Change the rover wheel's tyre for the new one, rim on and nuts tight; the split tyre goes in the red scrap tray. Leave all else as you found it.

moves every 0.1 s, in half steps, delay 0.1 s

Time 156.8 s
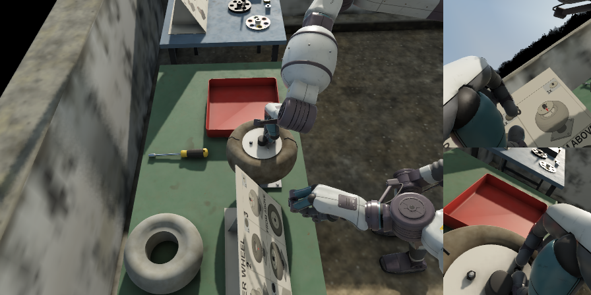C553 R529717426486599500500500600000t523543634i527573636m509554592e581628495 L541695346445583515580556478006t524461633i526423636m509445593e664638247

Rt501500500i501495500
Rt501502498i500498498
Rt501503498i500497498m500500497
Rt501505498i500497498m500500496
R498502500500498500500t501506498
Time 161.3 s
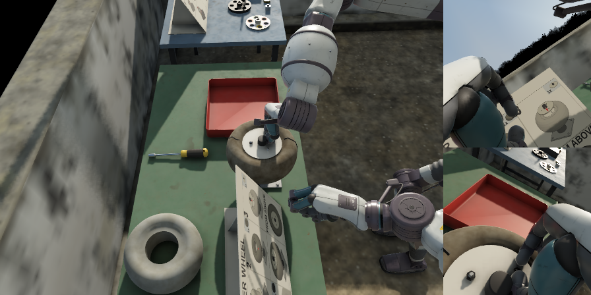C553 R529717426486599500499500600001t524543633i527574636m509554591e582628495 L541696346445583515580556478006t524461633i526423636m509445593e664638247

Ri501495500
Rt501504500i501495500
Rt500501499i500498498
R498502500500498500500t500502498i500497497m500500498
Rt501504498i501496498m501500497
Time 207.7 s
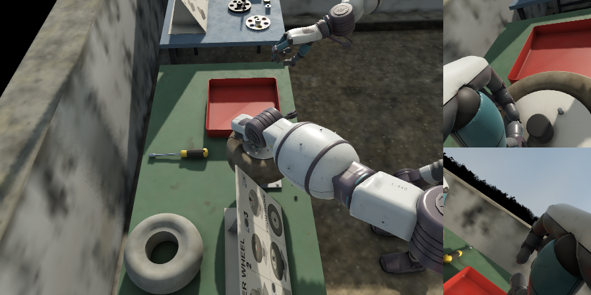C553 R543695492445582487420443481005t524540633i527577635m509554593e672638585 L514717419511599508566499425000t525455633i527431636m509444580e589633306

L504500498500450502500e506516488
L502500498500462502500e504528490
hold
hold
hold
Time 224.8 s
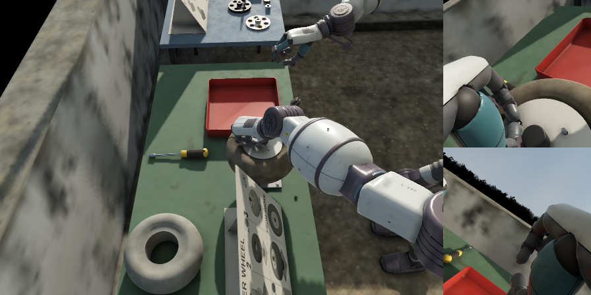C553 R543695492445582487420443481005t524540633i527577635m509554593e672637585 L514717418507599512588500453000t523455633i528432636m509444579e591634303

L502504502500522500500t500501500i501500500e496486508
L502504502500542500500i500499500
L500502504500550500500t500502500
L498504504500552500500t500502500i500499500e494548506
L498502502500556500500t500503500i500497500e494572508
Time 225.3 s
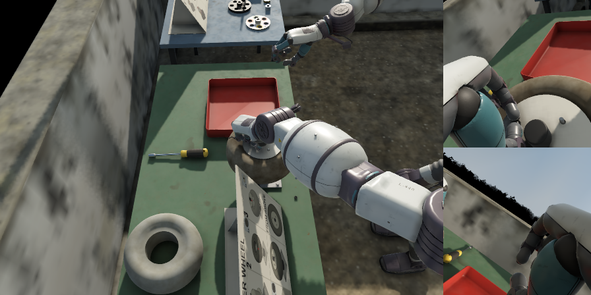C553 R543695492445582487420443481005t524540633i527577635m509554593e672637585 L514717419509599509574500432000t523456633i528430635m509444579e590634304

L498502500500558498500
L498502502502560498500
L498500506502566498500t500499500
L500500506500574498500i499499500m500501504e470536569
L500500508498582498500m500501506
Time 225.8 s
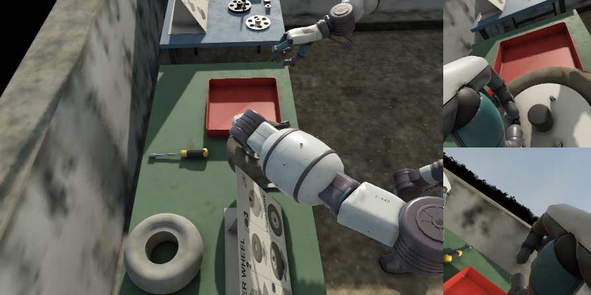C553 R543695491445582487420443481005t524540633i527577635m509554593e672637585 L514717419513599503526500403002t523459633i528427635m509444579e587651310

L500500508498592498500t501499500m500500507e459516615
L502502508498602498500m500500508e457506639
L502498508498606498500m499500507e462494653
L504498506496602498500m499501506e472486649
L504496504494566498500m500500503
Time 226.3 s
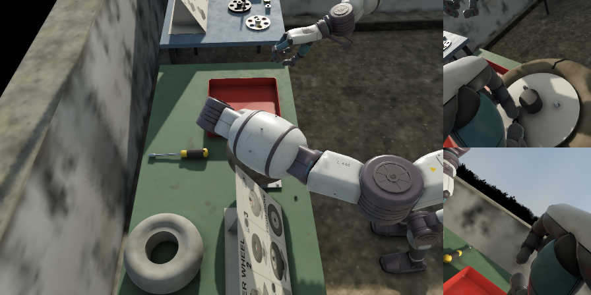C553 R543695491445582487420443481005t524540633i527577635m509554593e672637585 L514717420511599494450500414001t524457633i527426635m509445588e578654340

L502498502494524498500
hold
L500500498
Li500502500m500500501
Li500505500
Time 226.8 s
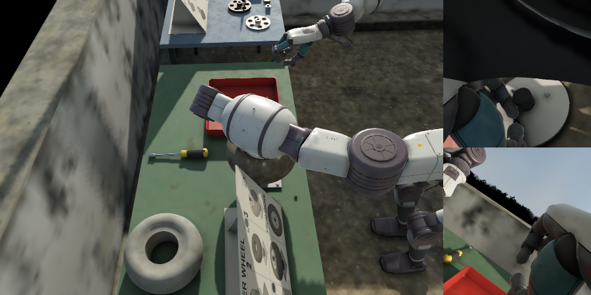C553 R543695491445582487420443481005t524540633i527577635m509554593e672637585 L514717420509599489420500440001t524457633i527426636m509446592e576653353

L500500500i501505500
Li501505500
Li500501500
Lt500496499i500503498m500500499
L500502498500498500500m500500497
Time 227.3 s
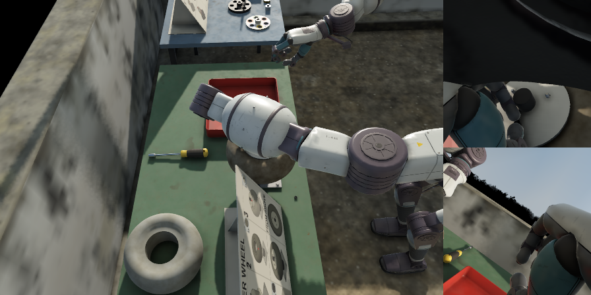C553 R543695492445582487420443481005t524540633i527577635m509554593e672637585 L514717420509599488420500440000t524457633i527431636m509446593e576653353

Li501504498m500500496
Lm500500496
hold
L500502500500494500500m500500498
L498502498500460500500
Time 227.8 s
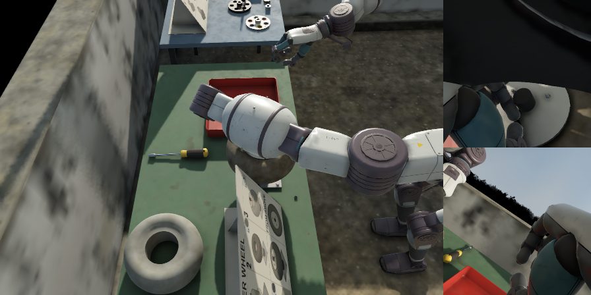C553 R543695492445582487420443481005t524540633i527577635m509554593e672637585 L514717420509599488421499438000t524456633i528431636m509446588e576653353

L496502496500422502500t501496498e517504390
L496502492500402502500
L498500490502396502500t501495498i500504498m500500498e539500355
L498500490504400502500e543490365
L500500492504408502500e541472387
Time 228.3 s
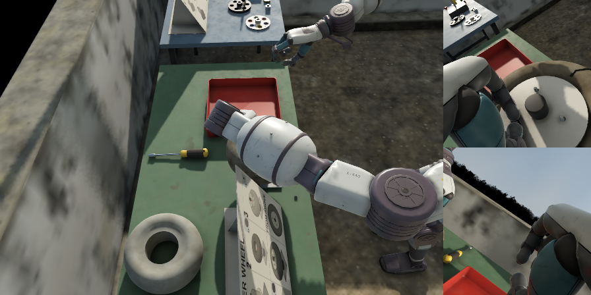C553 R543695491445582487420443481005t524540633i527577635m509554593e672637585 L514717420514599495487497401000t523455633i527431636m509446586e581653327

L500500494504418502500t501495498i501506497m500500498e536458411
L502500494504430504500
L502500494504438504500e523452449
L502500496502440502500
L502500496502444502500m500500499
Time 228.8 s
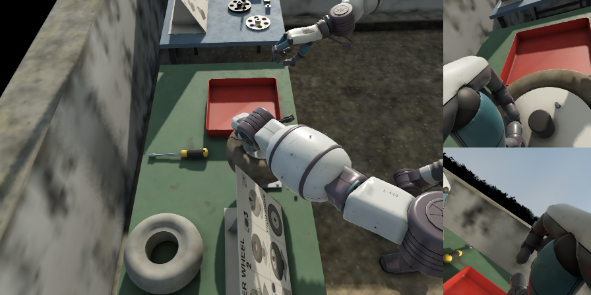C553 R543695492445582487420443481005t524540633i527577635m509554593e672638585 L514717419512599506553498415000t524455633i527431636m509445584e588642307

L504500496502448502500
L504500496502448502500e508486488
L504500498500448502500t501497499i501505498e510526482
L504500498500464502500
L502500498500484502500
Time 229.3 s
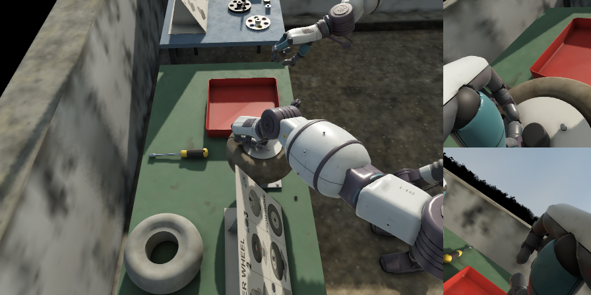C553 R543696492445582487420443481005t524540633i527577635m509554593e672637585 L514717418507599511587499450000t524455633i527430636m509445583e591636303

Lt501499500i501504498m500500502
hold
Lm500500502
Lt500499500i500502499m500500499
L500500502500502500500t499500500i499500500
L500502502500518500500t500501500i500499500e498494504
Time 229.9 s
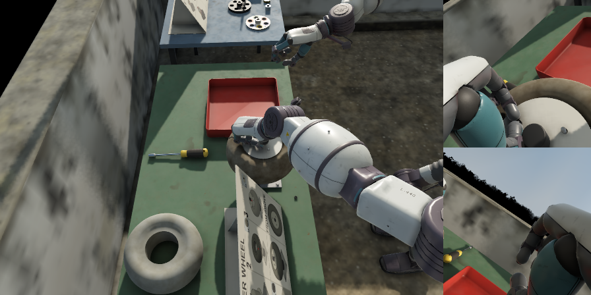C553 R543695492445582487420443481005t524540633i527577635m509554593e672638585 L514717418506599512588500453000t524455633i528430636m509446585e591637302

L500502502500538500500
L498502502500550500500t500502500i500499500
L496502502500554498500t500503500i500498500
L498500504502556498500t500502500i499497500e490524516
L498500504502556498500t501500500
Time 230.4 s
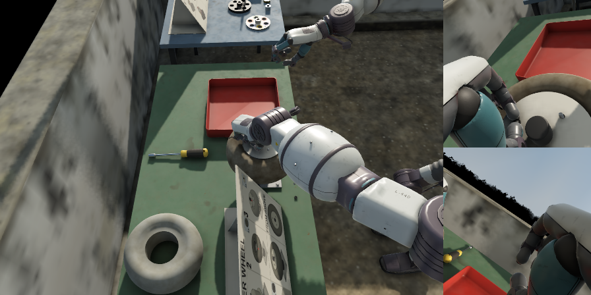C553 R543695492445582487420443481005t524540633i527577635m509554593e672637585 L514717419509599508571499430000t524456633i527429636m509446584e590639304

L498498504502556500500t500499500i500499500
L500500504500560498500i500499499m500500504e481542540
L498500504500570498500m500500507
L498500506500580498500m500500507
L500502506498590498500t500501500m499500505e462522605
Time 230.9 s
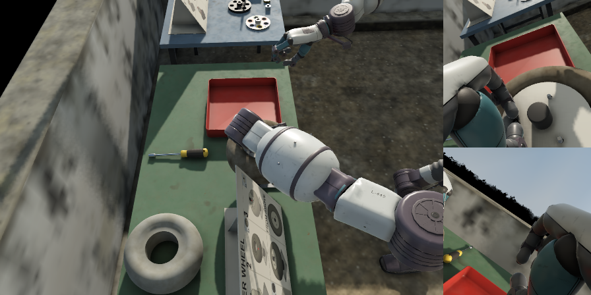C553 R543695491445582487420443481005t524540633i527577635m509554593e672638585 L514717419513599502516500401000t524457633i527426635m509446587e586650313

L502502508498598498500i500501500
L504500508498604498500m500500502e461498647
L506500506496606498500e468488653
L504494506496580498500
L504498504494536498500
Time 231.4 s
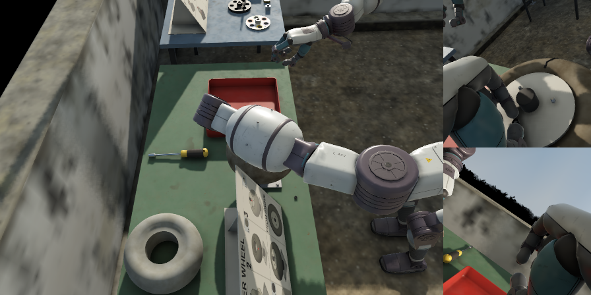C553 R543695492445582487420443481005t524540633i527577635m509554593e672637585 L514717420509599492431501428001t524457633i527426635m509446593e577653345

L500498498
Lt500499500
hold
hold
Lt500498500i500502500
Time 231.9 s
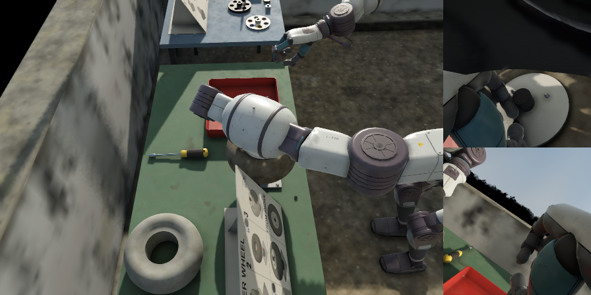C553 R543695491445582487420443481005t524540633i527577635m509554593e672638585 L515717420508599489420500440001t524457633i527426635m509446593e576652353

Lt500496500i501505500
Lt500501500
Lt500501500i501505500
L500502500500498500500t500501500i500501500
Lt500496498i500503498m500500499
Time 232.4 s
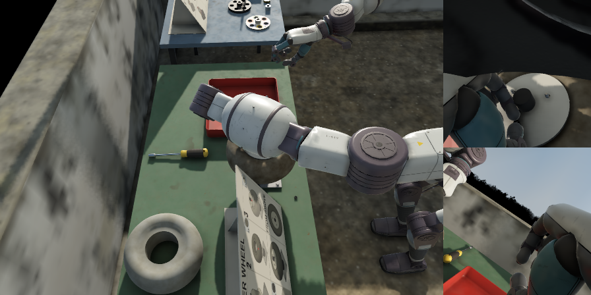C553 R543695492445582487420443481005t524540633i527577635m509554593e672638585 L514717420508599488420500440000t524457633i528431636m509446593e576652353

Lm500500497
L500500500t501496499m500501496
L500500500500498500500t501496499i501504498m500500496
L500500500500492500500m500500496
L498500498500458500500t501496499m500500496
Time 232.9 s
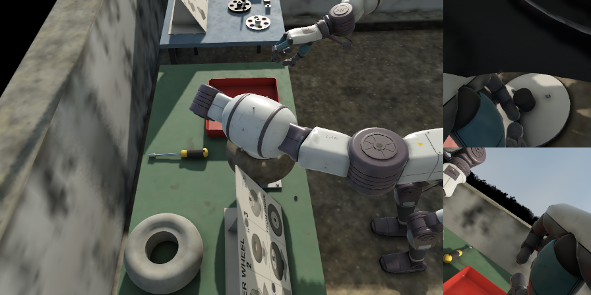C553 R543695492445582487420443481005t524540633i527577635m509554593e672638585 L514717420509599488421500439000t524456633i527431635m509446589e576652353

L496500496500420502500m500500496e517504390
L496502492500400502500t500494498m500500496
L498502490502396502500i501505498m500500496e539492355
L498502492504402502500t501493497i501506497m500500496e541488371
L500502494504410502500t501493496i501508496e539468391
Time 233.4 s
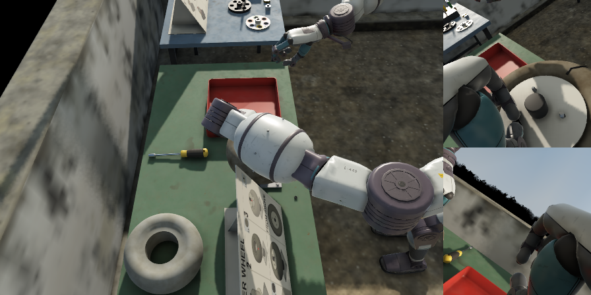C553 R543695491445582487420443481005t524540633i527577635m509554593e672638585 L514717420513599494479497402000t524456633i528431635m509446583e581652327

L502502494504420502500t502492496m500499498e534452415
L502502494504432502500t501491496i501509496m500498498
L502502496504438502500t502490495i502509495
L502502496502442502500t501490495e515438472
L504502496500446502500i502509495
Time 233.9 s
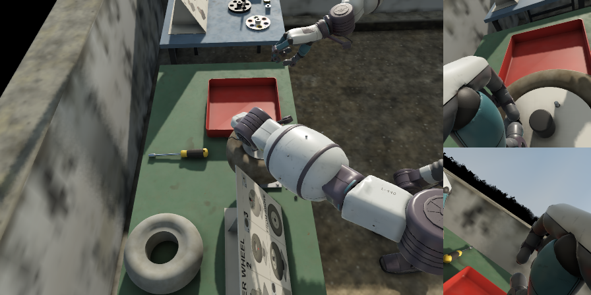C553 R543695492445582487420443481005t524540633i527577635m509554593e672637585 L513717419513599505549499413000t524456633i527431635m509444579e588640307

L504502498500448502500
L504502498500450500500e504466498
L506502498500450500500e504504492
L504502498500462502500
Le500514498
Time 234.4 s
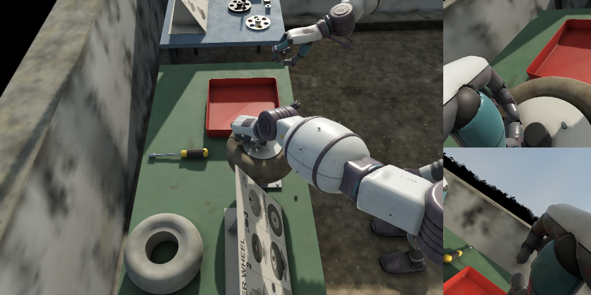C553 R543695492445582487420443481005t524540633i527577635m509554593e672638585 L514717418508599511585499447000t524455633i528431636m509444579e590629305

hold
hold
hold
Lt501495498i501505498
L502502500500504500500t500501500i500501500
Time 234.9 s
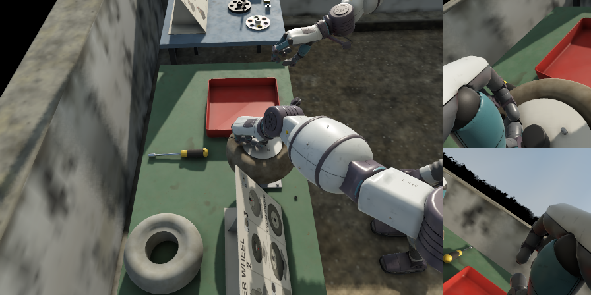C553 R543695492445582487420443481005t524540633i527577635m509554593e672637585 L514717418506599512588500453000t524455633i528431636m509444579e590631304

L502502502500522500500i500499500e496488508
L500502502500540500500
L498502502500548500500t500502500i500499500
L496502502500552498500t500503500i500498500e494552504
L496500502500556498500t500502500i500497500e494576506
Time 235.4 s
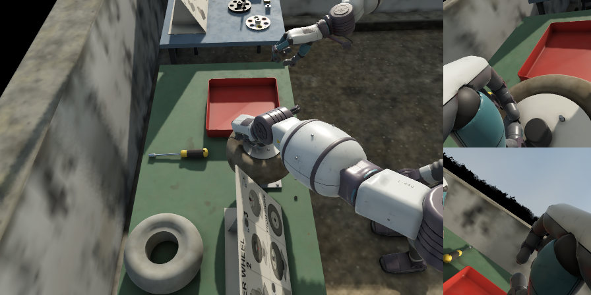C553 R543695492445582487420443481005t524540633i527577635m509554593e672637585 L514717419509599509570499429000t524457633i528430636m509444579e590631304

L498502502502558498500t501500500i499497500m500501504
L500502504502560498500t500499500m500502508
L500500506500566498500m500502509
L500500506500576498500m500501509e472538569
L500502506500584498500m500500506
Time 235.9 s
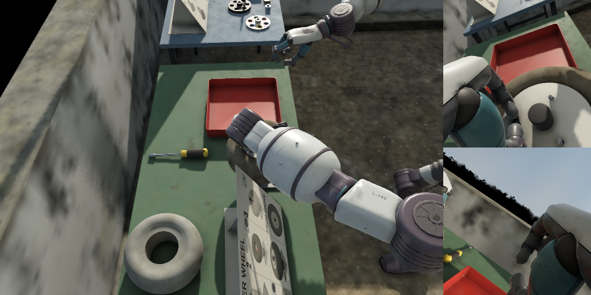C553 R543695491445582487420443481005t524540633i527577635m509554593e672637585 L514717419513599502519499402001t524457633i527426636m509446587e587649311

L500500506498592498500m500499504e461518613
L502502508498600498500
L504498508498606498500m500500501e462494651
L506500508496602498500e471486647
L504496506496566498500e482486602
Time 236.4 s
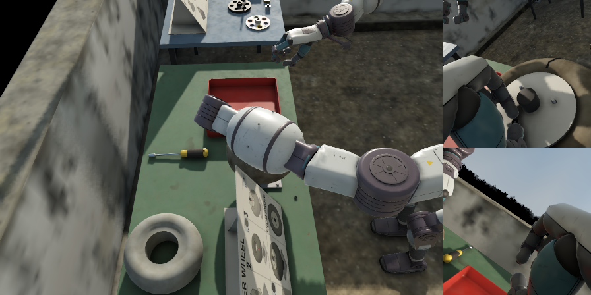C553 R543696492445583487420443481005t524540633i527577635m509554593e672637585 L514717420510599492434500425001t524457633i527426636m509446592e578654340

L502498502494526498500
hold
hold
hold
hold
